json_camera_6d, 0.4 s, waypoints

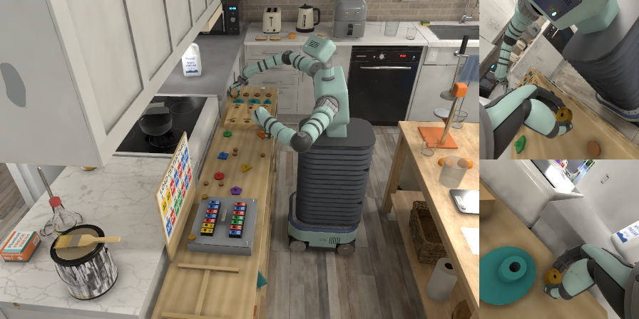R -35 -450 2595, 4 81 59, -99 -4 13, 31, tips 13 18 104, 20 61 105, 6 61 105. L 151 -124 1976, 4 81 58, -30 56 -77, 20, tips 13 -23 104, 20 -57 105, 5 -55 105. Base. Camera 2012, -4 -81 -58
{"right": {"position": [-0.035, -0.450, 2.595], "rotation": [-0.130, 0.587, -0.799, -0.991, -0.044, 0.129], "gripper": 0.031, "thumb": [0.013, 0.018, 0.104], "index": [0.020, 0.061, 0.105], "middle": [0.006, 0.061, 0.105]}, "left": {"position": [0.151, -0.124, 1.976], "rotation": [0.952, 0.144, -0.271, -0.304, 0.564, -0.768], "gripper": 0.020, "thumb": [0.013, -0.023, 0.104], "index": [0.020, -0.057, 0.105], "middle": [0.005, -0.055, 0.105]}, "base": [0.000, 0.000, 0.000]}

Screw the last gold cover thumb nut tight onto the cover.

{"right": {"position": [-0.035, -0.446, 2.600], "rotation": [-0.130, 0.587, -0.799, -0.991, -0.044, 0.129], "gripper": 0.020, "thumb": [0.013, 0.021, 0.104], "index": [0.020, 0.054, 0.105], "middle": [0.006, 0.053, 0.105]}, "left": {"position": [0.175, -0.175, 2.045], "rotation": [0.810, 0.313, -0.495, -0.585, 0.492, -0.645], "gripper": 0.005, "thumb": [0.013, -0.039, 0.099], "index": [0.019, -0.049, 0.103], "middle": [0.005, -0.047, 0.101]}, "base": [0.000, 0.000, 0.000]}
